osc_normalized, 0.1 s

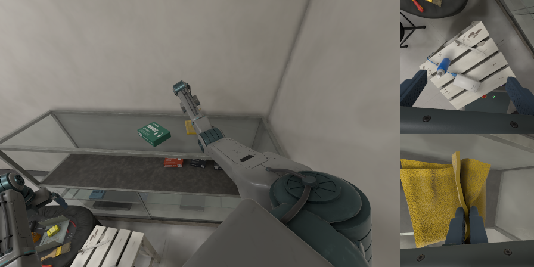R 735 -576 1135, -8 -44 -89, -49 -76 42, 6. L 724 239 990, 0 0 -100, 0 -100 0, 110. Camera 121 -59 1617, 58 -52 -62, -67 -75 0

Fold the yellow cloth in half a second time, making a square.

[0.018, 0.031, -0.047, -0.021, 0.001, 0.013, 0.91, 0.000, 0.000, 0.000, 0.000, 0.000, 0.000, -1.00]
